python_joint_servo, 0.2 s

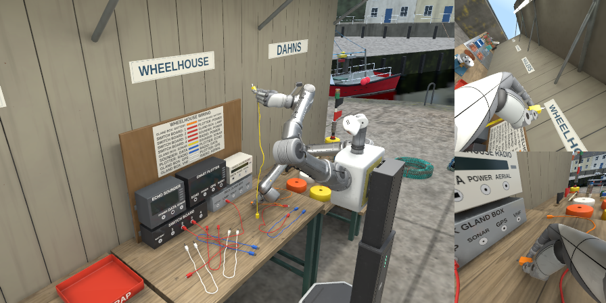R joints 87 0 -102 68 -133 89 1, 635 118 34, 61 23 -76, 35 -94 0, 1, tips 16 37 134, 17 62 135, 7 47 74, -11 43 66. L joints 153 94 -82 121 -132 107 -24, 439 368 849, 98 1 21, 1 -100 0, 1, tips 17 -38 133, 17 -63 135, 7 -48 67, -11 -46 60. Torso joints 785. Base. Camera -483 1583 1168, 63 -68 -38, -74 -67 -3
right.servo_j([1.527, -0.005, -1.783, 1.182, -2.323, 1.559, 0.023])
right.gripper.move(0.001)
right.move_thumb(0.016, 0.037, 0.134)
right.move_index(0.017, 0.062, 0.135)
right.move_middle(0.007, 0.047, 0.074)
right.move_ring(-0.011, 0.043, 0.066)
left.servo_j([2.665, 1.640, -1.430, 2.110, -2.302, 1.860, -0.425])
left.gripper.move(0.001)
left.move_thumb(0.017, -0.038, 0.133)
left.move_index(0.017, -0.063, 0.135)
left.move_middle(0.007, -0.048, 0.067)
left.move_ring(-0.011, -0.046, 0.060)
torso.move(0.785)
base.move(0.000, 0.000, 0.000)

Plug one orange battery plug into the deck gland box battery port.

right.servo_j([1.519, 0.014, -1.752, 1.101, -2.258, 1.649, 0.067])
right.gripper.move(0.000)
right.move_thumb(0.017, 0.054, 0.128)
right.move_index(0.020, 0.045, 0.128)
right.move_middle(0.007, 0.047, 0.071)
right.move_ring(-0.011, 0.044, 0.063)
left.gripper.move(0.000)
left.move_thumb(0.016, -0.075, 0.114)
left.move_index(0.024, -0.025, 0.113)
